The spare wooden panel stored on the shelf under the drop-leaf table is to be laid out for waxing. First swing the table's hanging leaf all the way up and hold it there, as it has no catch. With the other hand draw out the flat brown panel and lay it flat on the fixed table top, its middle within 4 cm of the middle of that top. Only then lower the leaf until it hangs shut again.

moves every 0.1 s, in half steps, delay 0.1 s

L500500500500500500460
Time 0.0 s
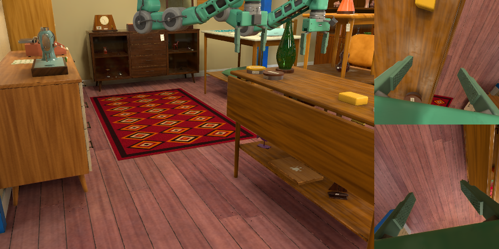C519 R560542589500600500593500536104e486513638 L638551631500600500407500464104e575524692

R493504498498498501500 L504500500501504497460
R484510498496494501500 L509500501503510492460
R470520495497488503500e482520509 L518500502508518486500
R458528493495484504500 L527498502511526479460
R445538491494480507500 L537492503513536473463
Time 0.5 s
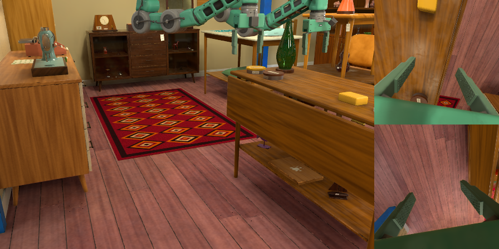C519 R555545588499600498591502541104e484515639 L640551631507600503404507473088e575524692

R432544492493476509500 L545488500517544466500
R422550494494472511500 L551486497520546464500
R419546495492470512500 L554484494521548462500
R417542496492472514500 L554480490521548462500
R418542498495472515500 L550478485524548463500
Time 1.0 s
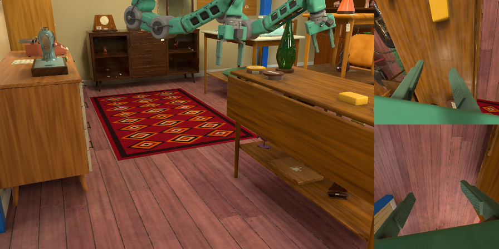C519 R537556586492599490579512560104e472522646 L652548630539592510408537515056e575528691

R416544499496474517500 L550474480524546463500
R416544500496474517500 L546472475526546462500
R417542502496474517500 L544472474526546462500
R413540502497472519500 L542468471528546461500
R413538502497472520500 L539466468528544461500
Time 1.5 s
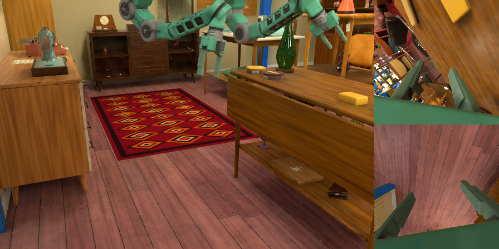C519 R516567586482597483560524576104e459526656 L665541625569572506439554558056e573533692

R415538503500472522500 L533464463528544461500
R414540506501474523500 L527464459528544461500
R414540506501474525500 L522464457530542460500
R413538504501474525500 L517462455529540459500
R412536500502472527500 L514462454531540458500
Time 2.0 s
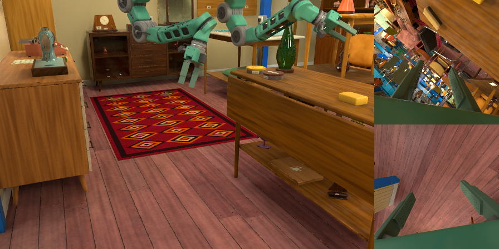C519 R494577587468592477534534588104e448527667 L672532615589545491484548586056e570536696

R413534502503472529500 L510460453531540458500
R415534503503472531500 L503460454531538458500
R416536505505474530500 L496460452530538456500
R417540507508476531500 L489464449529538454500
R418544511509478533500 L480468448529536454500
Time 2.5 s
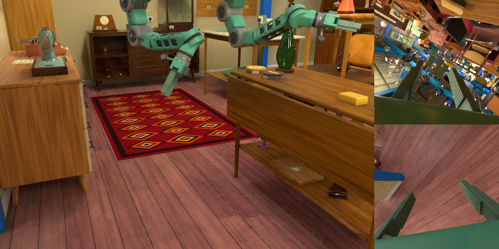C519 R472586588452583470503535594104e440533677 L673522603593516468529520594056e567539700

R421548512509478533500 L473468448529536452500
R425546512511478532500 L467468448529534452500
R427542511511478532500 L464474452528532450500
R429536506509476533500 L458474452525532449500
R431528499506476532500 L452478454525532449500
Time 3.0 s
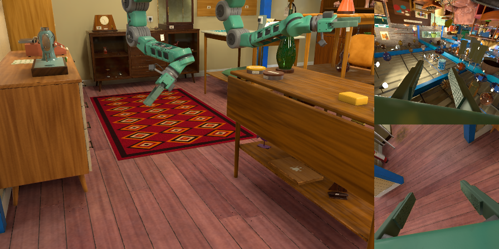C519 R452597590437569466475523594104e436534685 L665514590581491442555479581056e565540704

R433526498506476532500 L443482458525530447500
R435526498509478533500 L438486462522530446500
R438532501509478533500 L434488463519530445500
R439536504511478532500 L431490467517528444500
R443538507512478532500 L426494471516526442500
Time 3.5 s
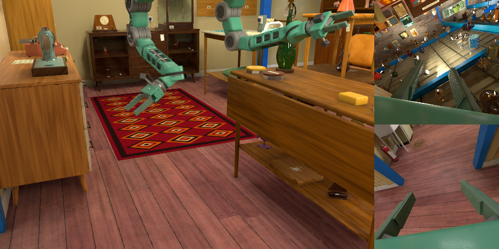C519 R434606590426551455450504587104e437535693 L648510579551471419551435556056e563546706

R446536506513478534500 L421502475514526443500
R451530502512480532500 L419506480512526442500
R452528499512478532500 L416512483509526441500
R455526500514478531500 L414514489506526440500
R455528507515478533500 L414518493506526440500
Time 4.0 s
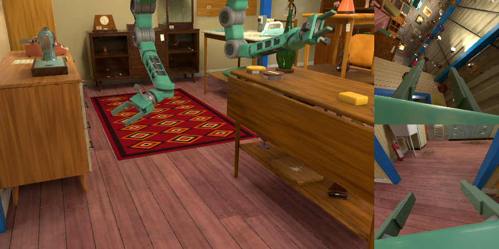C519 R422613591423536447438480576104e441536696 L630512574518464409524412540056e563553706

R461526511517480532500 L413520497505524440500
R465528516518480529500 L412524500500524440500
R469528514518480529500 L411530503498526439500
R473526513520480529500 L415536508498526441500
R478524511522482530500 L419540512496528441500
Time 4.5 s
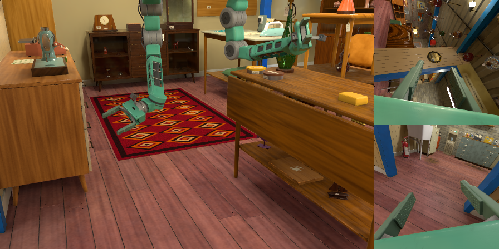C519 R413620594425525438435452559104e453538700 L607519574479466408483409537056e563555706

R481522507522482530500 L420542516494528440500
R484524504524482527500 L424544519492528441500
R486524503525484527500 L427546522490528442500
R488522503525484527500 L431550527491530443500
R487522501527484526500 L434554528488530442500
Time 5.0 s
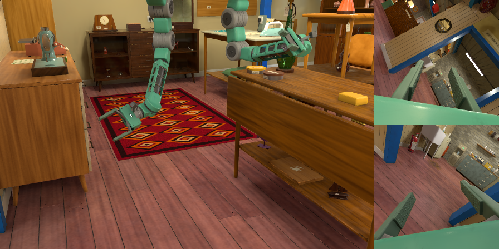C519 R408627595430520431445424534104e470541697 L586532580442484421448432552056e565556703

R487522499528484523500 L441556530488530442500
R486522497530484523500 L446562532489532444500
R484522498530486523500 L453562533488534447500
R484522498531486524500 L458566536488536447500
R482520498530486523500 L465566537488536447500
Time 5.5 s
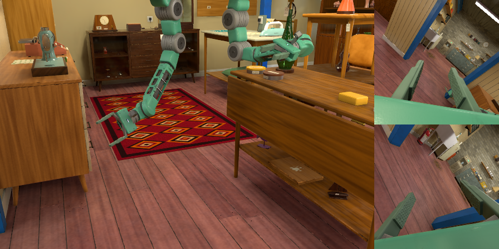C519 R405632595435524428458410508104e480543690 L574546587422507438440464572056e567556701

R480520499532486522500 L470564540486536448500
R481520501529486519500 L478558537487534451500
R483516500526488518500 L485552532490530459500
R485512500520490514500 L492540523492524469500
R489508500514492509500 L496528517493518477500
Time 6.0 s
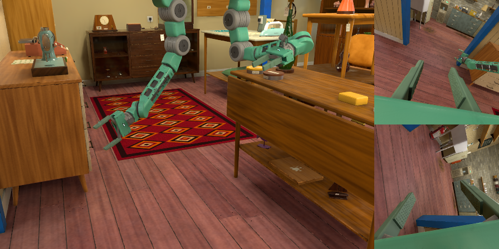C519 R400637595438531428475405481104e485545682 L568561596416536459455494589056e569556698

R492506501509496505500 L498516511497512486500
L500508504500506494500
hold
hold
hold
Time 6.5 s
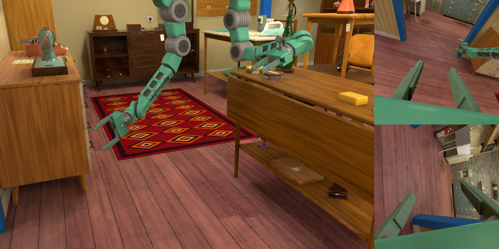C519 R398638595439533428479405475104e485546680 L568564598417542465461500592056e569556697

B500500501
B499500505
B499500511
B498500518
B497500524
B497499530
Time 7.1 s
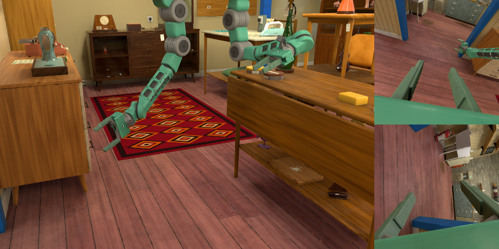C519 R401638591441533426480405474104e485546679 L570564600418542462458500591056e569556699

B496499535
B496499540
B495499545
B494499551
B494499556
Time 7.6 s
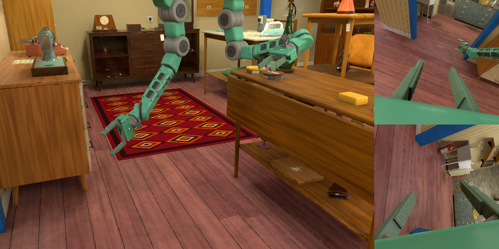C519 R413638578452533419483405472104e484546677 L579564610424542451446500584056e564556708

B493499561
B493499565
B492499570
R501500502 B492498573
B492498576
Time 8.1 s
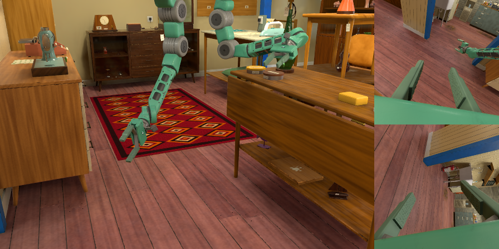C519 R436638562472533410490405469104e483546674 L591564630437542435428500569056e555556721

B492498579
B491499582
B490498585
B490498588
B491498589
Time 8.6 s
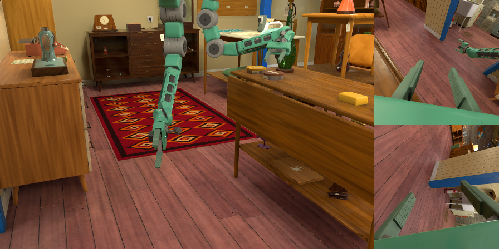C519 R470638548498533405499405467104e483546670 L599564659458542420411500546056e538556735

B491498591
B490498591
B490498591
B490498592
B490498591
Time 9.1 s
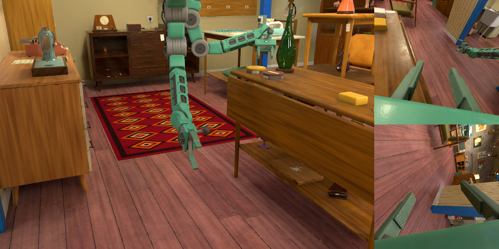C519 R515638546532533411511406469104e484546664 L596564694489542410401500512056e511556745

B490498590
B490498590
B490498588
B490498587
B491498585
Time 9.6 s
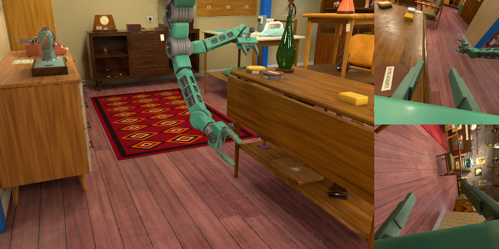C519 R549638556556533424519405474104e487546660 L586564721515542411401500483056e492556746

B491498582
B492498579
B492499576
B492499573
B492499568
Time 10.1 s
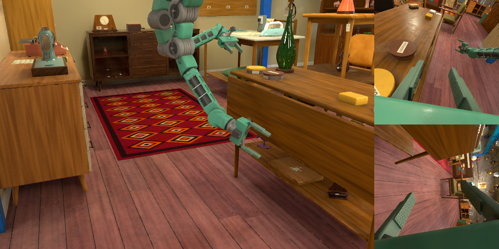C519 R580638574575533442526405480104e490546657 L568564743540542418410500456056e471556740

B493498563
B494499559
B494499555
B494499550
B495499544
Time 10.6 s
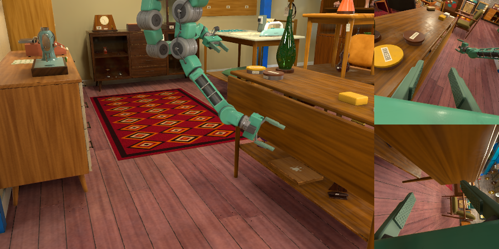C519 R599638594586533460530405486104e493546656 L551564756556542429422500438056e456556732

B496499538
B497500533
B497500528
B497500522
B498499516
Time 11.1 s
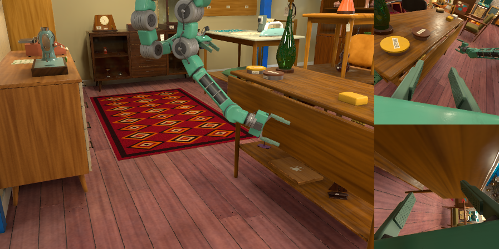C519 R607638607590533471531405490104e495546655 L540564762565542436430500429056e448556726

B499500510
hold
hold
hold
hold
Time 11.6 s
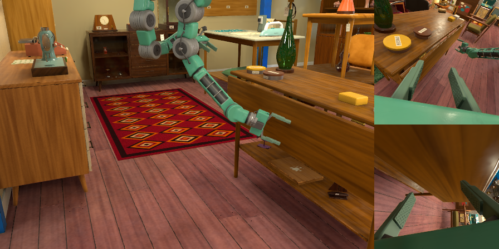C519 R608638610591533473531405491104e496546655 L538564763566542438431500427056e446556725

hold
hold
hold
R500502500 L500502500
R500508500e500508500 L500510500e500508500
R500520500e500520500 L500520500e500520500
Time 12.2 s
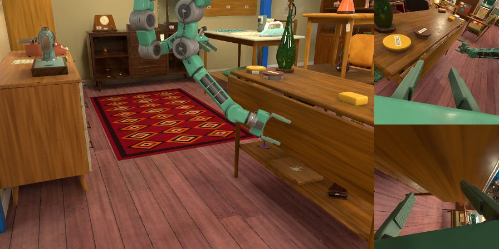C519 R609638610591533473531405491104e496546655 L538564763566542438431500427056e446556725

R500530500e498532501 L500530500e500532500
R500538500e500540500 L500538500e500540500
R500546500e502544499 L500546500e500544500
R500556500e507550497 L500554500e499546498
R500554500e506550498 L500554500e499546498
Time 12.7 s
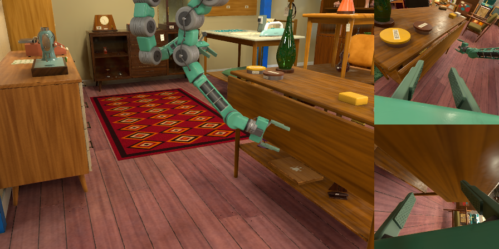C519 R609648610591533473531405491104e496554655 L538574763566542438431500427056e446564724

R500548500e502546499 L500548500e499546498
R498544501e498544501 L500544500e500544500
R498546501e498544501 L500544500e500544500
R500544500e500546500 L500546500e500544500
R500542500e500544500 L500542500e500544500
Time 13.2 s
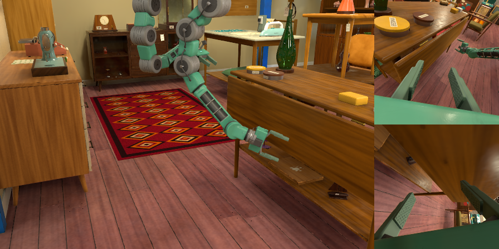C519 R609661610591533473531405491104e497568655 L538587763566542438431500427056e446578724

R500544500e500544500 L500544500e500544500
R500542500e500544500 L500542500e500544500
R500546500e500546500 L500546500e500546500
R500544500e500544500 L500544500e500546500
R500548500e500546500 L500546500e500546500
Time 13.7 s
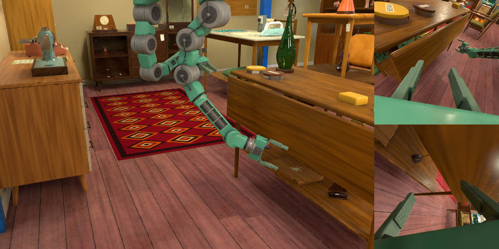C519 R609671610591533473531405491104e497577655 L538597763566542438431500427056e446587724

R500546500e500546500 L500544500e500546500
R500544500e500546500 L500544500e500546500
R500546500e500546500 L500546500e500546500
R500546500e500546500 L500546500e500546500
R500544500e498544501 L500544500e500544500
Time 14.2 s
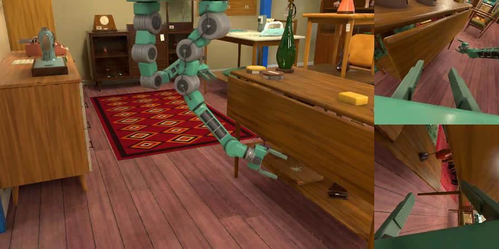C519 R609683610591533473531405491104e497589655 L538609763566542438431500427056e446599724

R500542500e498544501 L500544500e500544500
R500542500e498544501 L500544500e500544500
R500542500e498544501 L500542500e500546500
R500536500e494540502 L500534500e501544502
R500526500e494532502 L500524500e501536502
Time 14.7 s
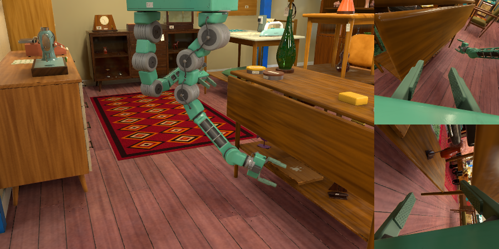C519 R609694610591533473531405491104e497600655 L538620763566542438431500427056e446610724

R500514500e496518501 L500516500e501522502
L500506500
hold
hold
hold
L498512505
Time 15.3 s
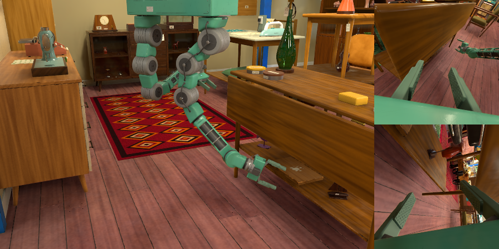C519 R609696610591533473531405491104e496604655 L538623763566542438431500427056e446615725

L496526512500502500500
L495542521
L496554527500504500500
L500568534500504500500
L505580539500506500500
